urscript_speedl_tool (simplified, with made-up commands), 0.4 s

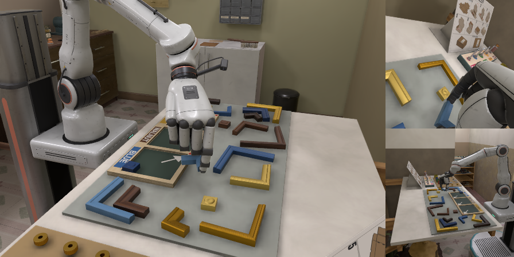R 19 386 659, 2 100 -3, 19 -3 -98, 30, tips 21 31 176, 22 102 178, 9 62 91, -14 58 81, -30 58 74. Base. Camera 472, 0 42 91, 100 0 0

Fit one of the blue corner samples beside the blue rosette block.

speedl(in_tool([-0.236, -0.136, -0.004, 0.00, -0.02, 0.70]), a=5)
rq_move(227)
set_thumb([0.000, 0.000, 0.000])
set_index([0.000, 0.000, 0.000])
set_middle([0.000, 0.003, -0.001])
set_ring([0.001, 0.004, -0.003])
set_little([0.000, 0.000, 0.000])
set_base([0.000, 0.000, 0.000])
